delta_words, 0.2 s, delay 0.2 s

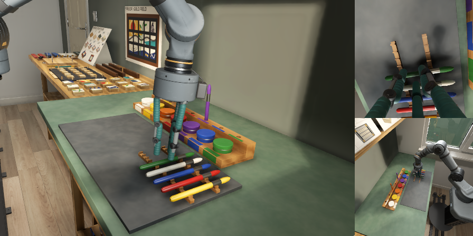R -11 308 608, -9 99 -5, 44 8 89, 30. Base. Camera 1158, 2 34 94, 100 -5 0

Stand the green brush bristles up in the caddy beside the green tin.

R down 19 tipaway 0
